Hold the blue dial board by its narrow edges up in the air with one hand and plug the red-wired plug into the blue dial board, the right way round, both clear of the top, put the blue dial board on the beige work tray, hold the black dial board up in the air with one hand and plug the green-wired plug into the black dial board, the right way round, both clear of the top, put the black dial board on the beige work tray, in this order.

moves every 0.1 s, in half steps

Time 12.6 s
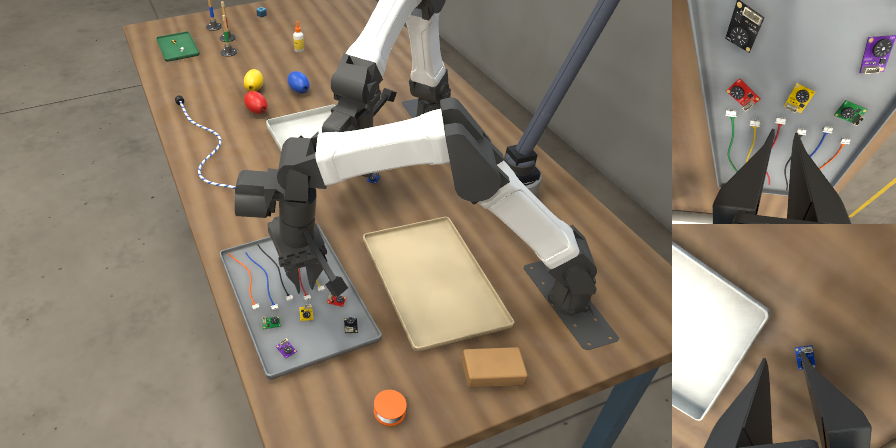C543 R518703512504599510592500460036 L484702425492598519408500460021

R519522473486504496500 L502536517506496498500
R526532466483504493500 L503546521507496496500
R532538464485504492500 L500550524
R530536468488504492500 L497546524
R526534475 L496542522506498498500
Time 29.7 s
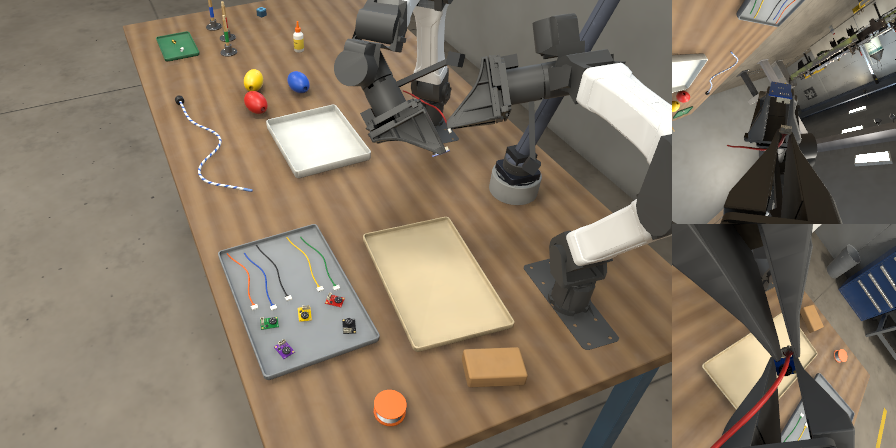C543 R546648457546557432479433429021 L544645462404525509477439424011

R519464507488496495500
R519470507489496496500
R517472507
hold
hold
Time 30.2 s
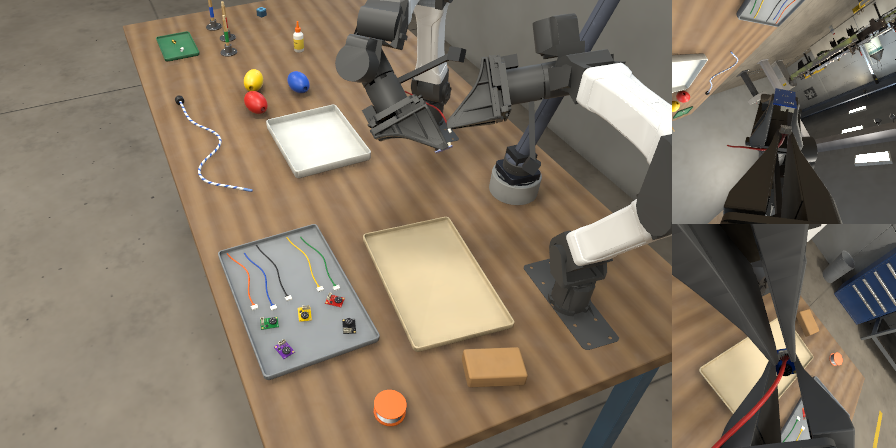C543 R547646457547555431478432430021 L544645462404525509477439424011

hold
R512480514498500494500
R510480520501500492500
R510476523501502489500
R510474523
hold
R513480521501500492500
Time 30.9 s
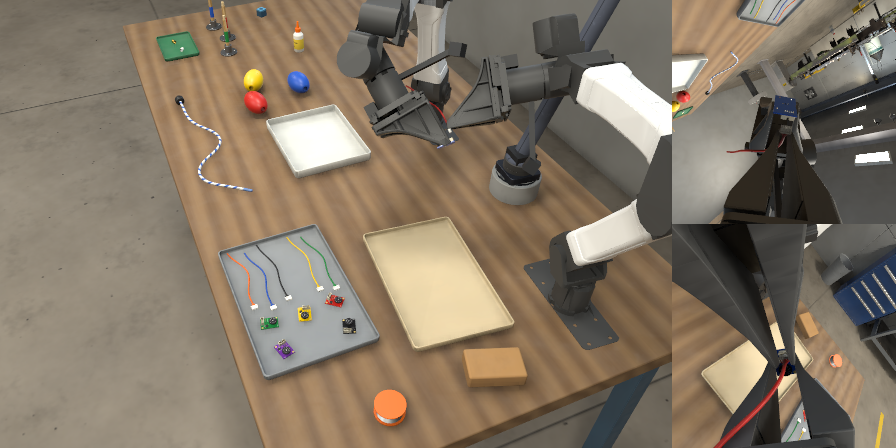C543 R547644458548554431477432431021 L544645462404525509477439424011

hold
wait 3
R508486515502500493500 L502508496502500499500
R508486515502502493500 L506516492499500496500
R502492514503502497500 L507516486497498497500
R499496514503502503500 L506514479496494498500
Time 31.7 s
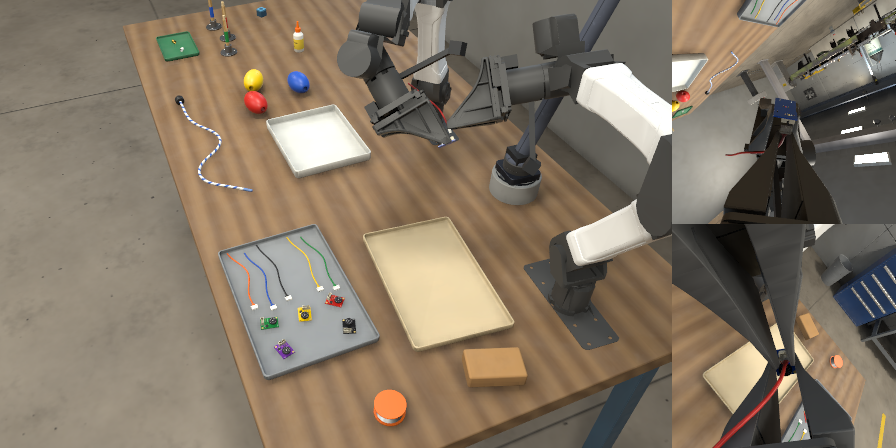C543 R548644458549553431476432431021 L544645462404525508477439424011

L504514478493494498500
R498496513501502504500 L506512476
L504514475492494499500
L506514473490492498500
R497490505497502505500 L505516469486492499500
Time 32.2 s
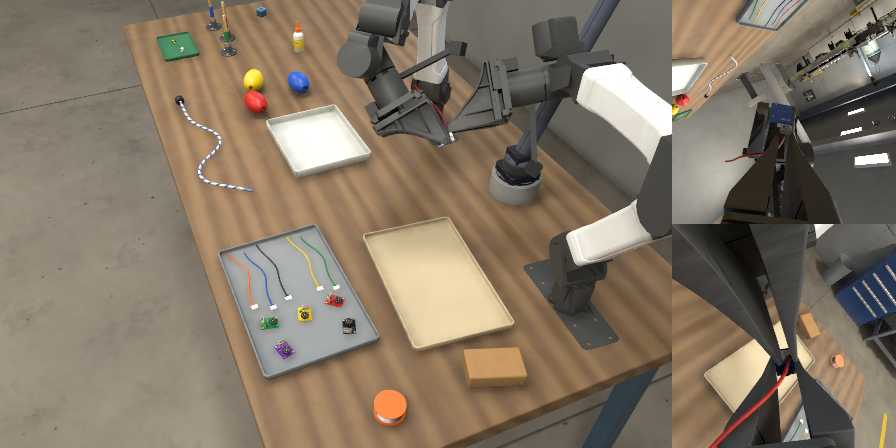C543 R548644459549554431476433430021 L545646461404526507478438425011

R494484502493500504500 L507518462479492497500
R497466505489498502500 L509526444466490495500
R498448513484496500500 L512536423451488493500
R499430520480496499500 L516542403435486490500
R500416527476494497500 L520548389426484488500
R501414528475494496500 L519548388423484488500
R502418527 L518544396428486488500
R502444517483496499500 L513534433450492491500
R501474510490498501500 L506520471475500493500
R500488503494498502500 L503510492489502496500
R498496501497500503500 L501500504497504497500
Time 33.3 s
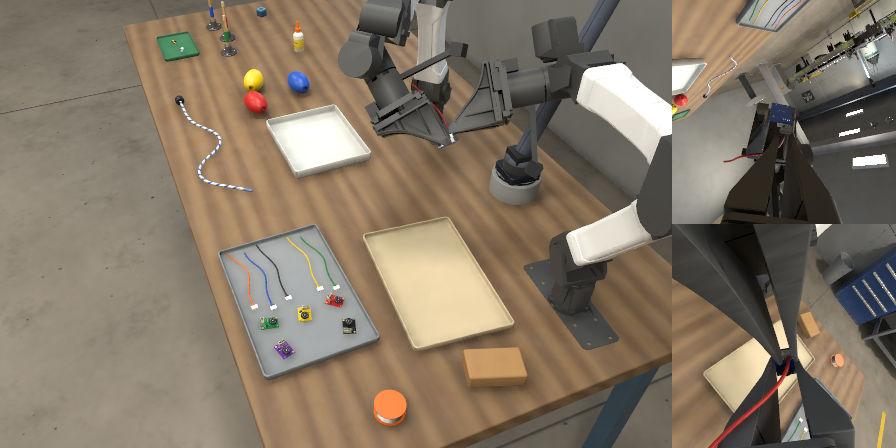C543 R547644458548554431476432430021 L545646460404527505479438424011

R497498500 L502500506499506498500
L501500504
hold
L500500503499504498500
hold
R501492502497500500500 L498494510503504500500
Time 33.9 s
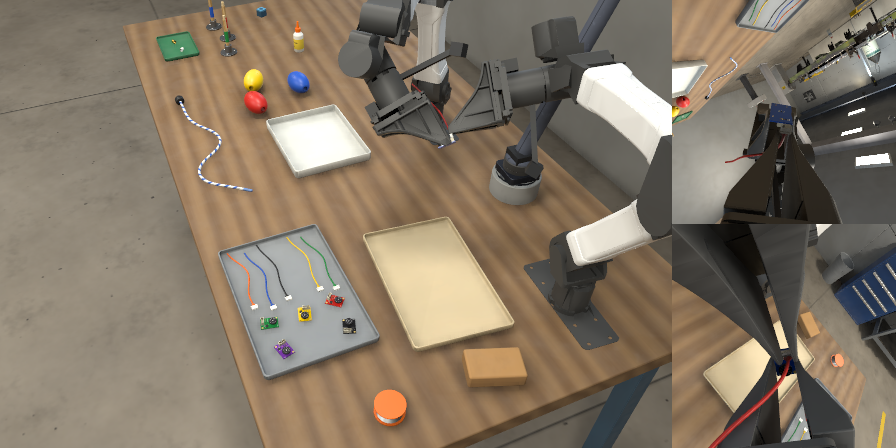C543 R548644458548555431476432430021 L545646461404527506478438425011

R505490503499500496500 L498488515504506502500
L497486518507506502500
R505490503 L497488518
R504488502499500493500 L499496514507504499500
L502502509507504496500
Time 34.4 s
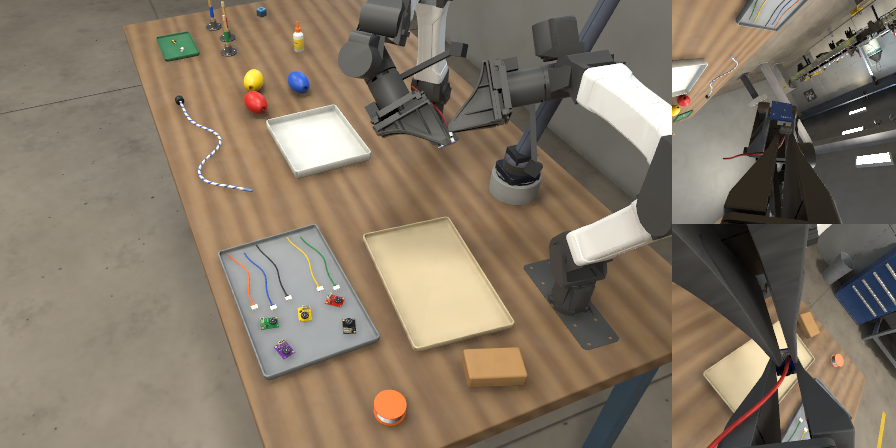C543 R548644458548554431476433430021 L545646461404526507477438425011

R504488502 L502504506
hold
hold
hold
hold
R497496500502504499500 L502500496506496500500
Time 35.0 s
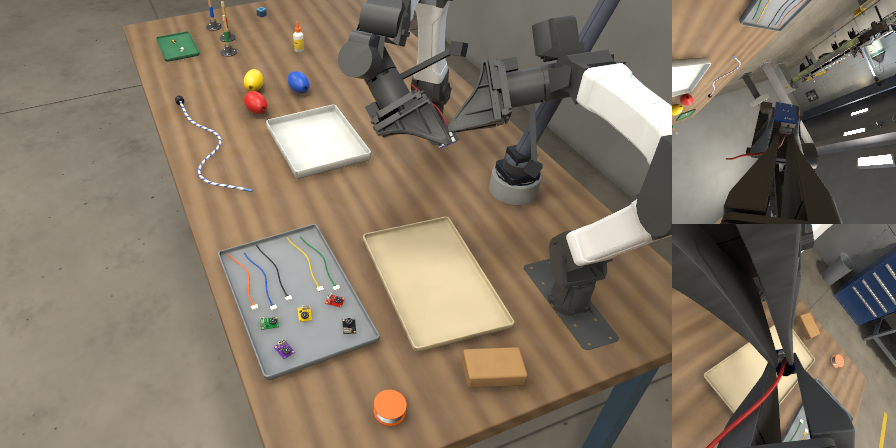C543 R548644458549554431475433430021 L545646462404527508476439425011

R493500498501506502500 L501498489505492503500
L501500486
L501500483501492502500
R494500500500504506500 L501504480498492501500
R496500501498502507500 L503508476494492500500
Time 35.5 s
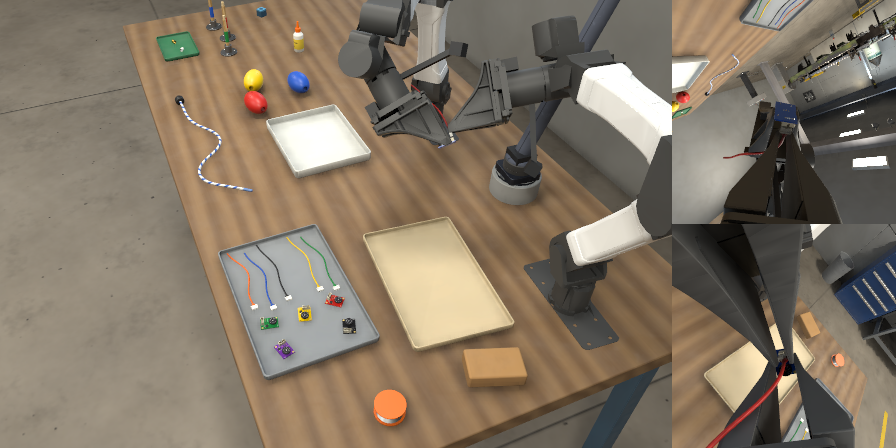C543 R548644458548555431475433430021 L545646461404527507478441423011

R496494501497500505500 L505512469487492498500
R497486505494500505500 L507518459480492496500
R498470510489498502500 L510528441466490495500
R500452518484496500500 L511538421451488493500
R503434524480494499500 L513544403437486489500
R504420529476494497500 L517550389426484488500
R505418530 L519550388424484487500
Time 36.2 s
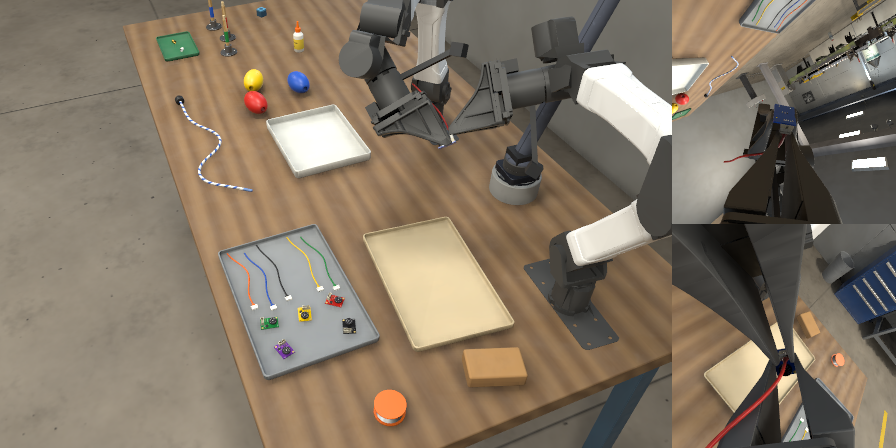C543 R547644458547554431475433430021 L545647460404527506478439424011

R504422529 L517548395430484487500
R503450519485496498500 L510532427454488493500
R499478508493498501500 L503514460477492499500
R498492504497498503500 L498502480490494501500
R497500500498500504500 L498494491500496503500
R497502500 L498492494501498504500
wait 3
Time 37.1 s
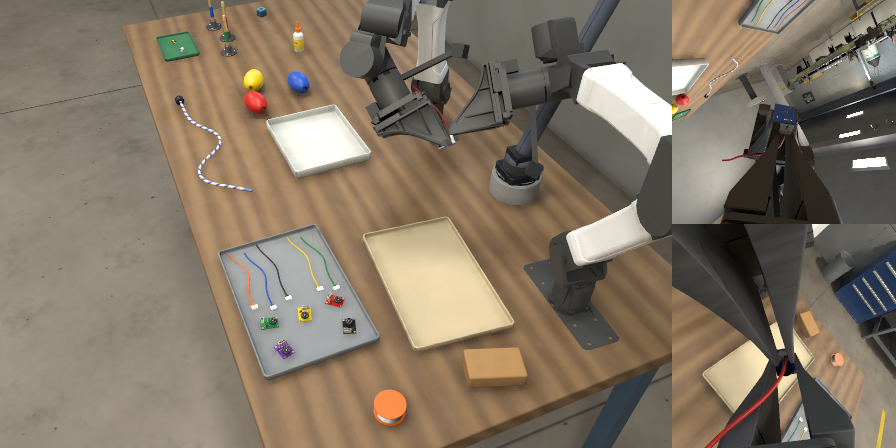C543 R548645458547555431476433430021 L545647461404527506478440423011

R494500500
R496496501 L498498486497496503500
R498480504496500498500 L502510463483492499500
R502462509492500494500 L507526438466488495500
R503446516486496496500 L512542420453488488500
R504432526479492500500 L518554405440488483500
R508418530478492493500 L517552398434486486500
R512406535477492486500 L514548395433482490500
R512406538475490487500 L517552392429484485500
R513412536475488490500 L519554398432488483500
R510438526482490495500 L513540430453492488500
R506466513489492496500 L505522466478498493500
R507482508493494498500 L504510486492500497500
R504490505494494500500 L502500499500502500500
R504492505496496501500 L500498500502502499500
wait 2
R502474506493498495500 L504512468477496499500
R502460509493500492500 L508524440458492494500
R502444517486496496500 L514542422444492488500
R504430526479492497500 L519556406434492483500
R506414532478492493500 L518556399430488484500
R512402535478492484500 L517552395430484487500
R513402536475490487500 L518556393427486484500
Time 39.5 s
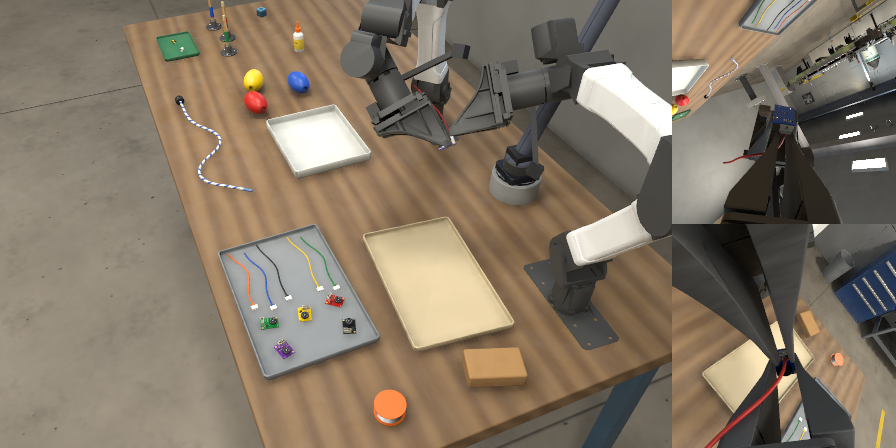C543 R548644458547555431476432430021 L545648460404528505478439424011

R515410535475488490500 L519558398428490481500
R511438525482490495500 L513544433450494485500
R508470515489492496500 L506526471474500491500
R507484508493494498500 L502514490488502495500
R504492505496496498500 L500504503496504498500
R503494503 L500502506499504498500
R503492503
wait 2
R504490502497498497500 L498496510501504502500
L496490517504506502500
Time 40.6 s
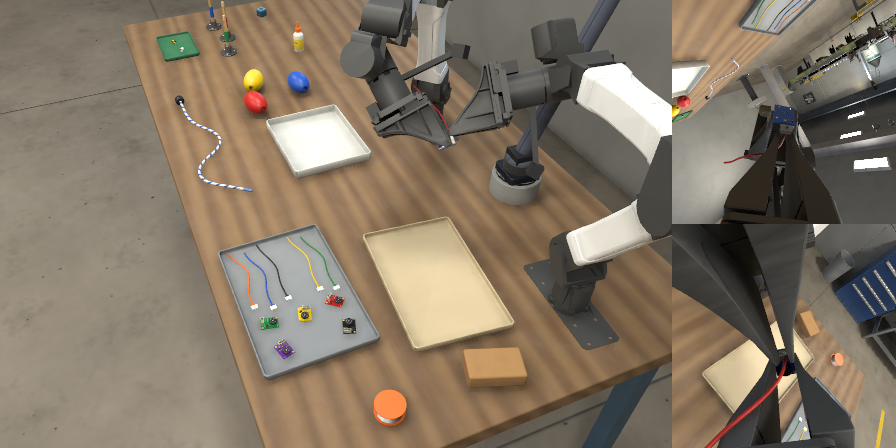C543 R548645457547555431476432430021 L545647460404528506477440424011

R504490502499500496500 L495490518
L495490515505506503500
R503490500 L495488510507500505500
R503490500499502493500 L497488503510496505500
L498494494504496505500
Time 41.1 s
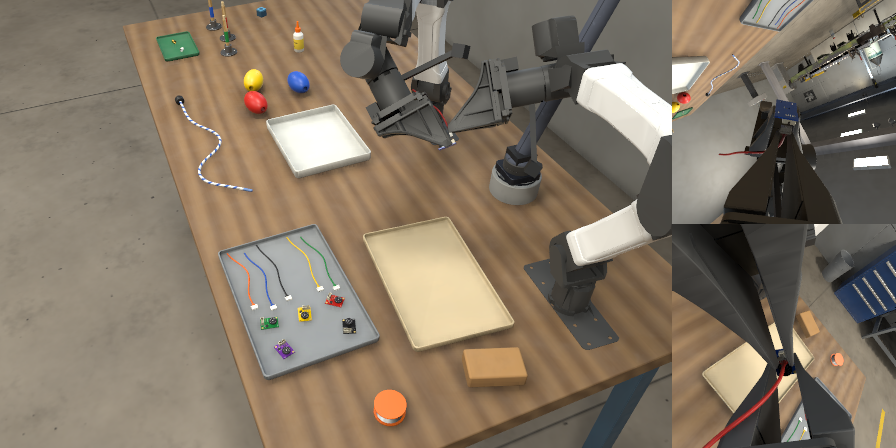C543 R548645457547555431476433430021 L545646462404527508477440423011

L498498489498494501500
R503490500499500496500 L499498487
hold
L501498489498496501500
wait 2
R498496501497500503500 L501498486493496501500
R494500500497500508500 L501500483490496501500
R494502500 L500502482493496501500
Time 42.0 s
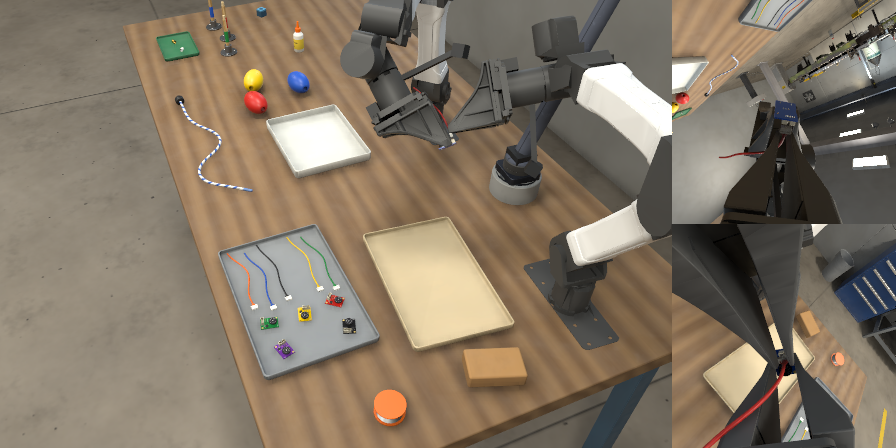C543 R548645457547555431475433430021 L545646461404527507478440423011

L503504482494494500500
L503506479
L504510475493492498500
R496494501495500507500 L505514469487492498500
R498486504494498505500 L507518459480492496500
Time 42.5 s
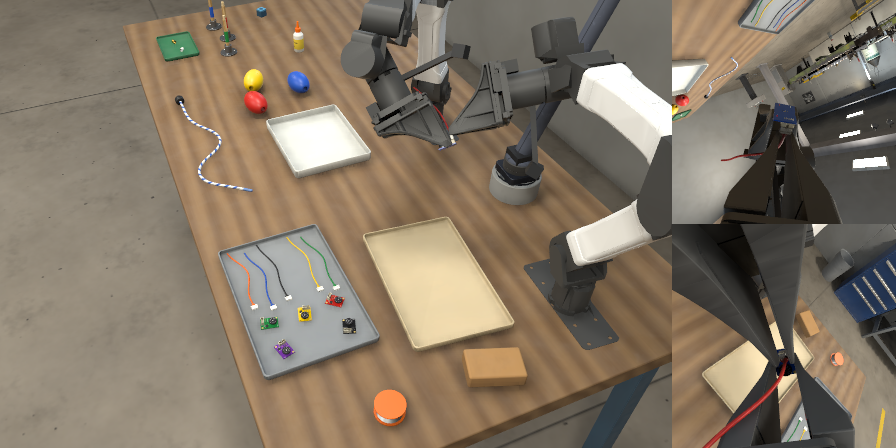C543 R548645457547555431476433430021 L545647460404527506478440423011

R499470511490498504500 L510526441465490493500
R503452519484496500500 L514534422450488491500
R505434527480494499500 L519540403437486489500
R508420533476492497500 L521546388426484485500
R508416536 L521546388424484487500
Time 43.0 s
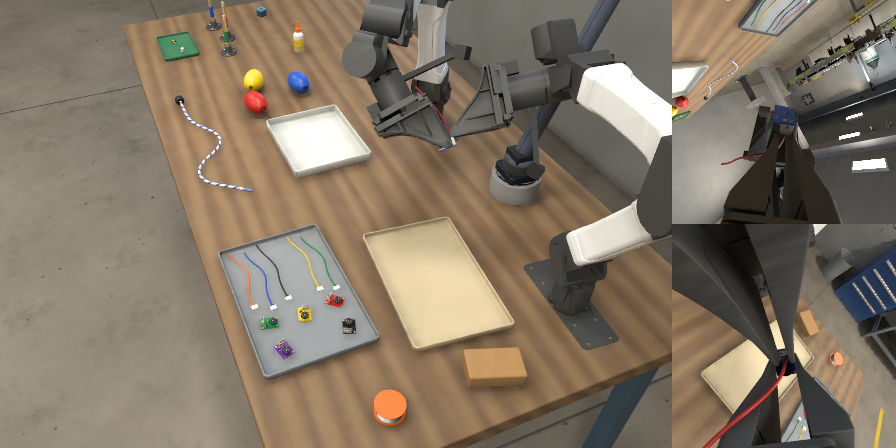C543 R548644457546555430476432431021 L545648459404528505478439424011

R506422534 L518544396428486488500
R504450523486494496500 L510528430449490494500
R501478513494498500500 L502510463473496500500
R498494507498500501500 L498500483486498502500
R495502504501500502500 L498490494495498504500
R495504504 L497490497498498504500
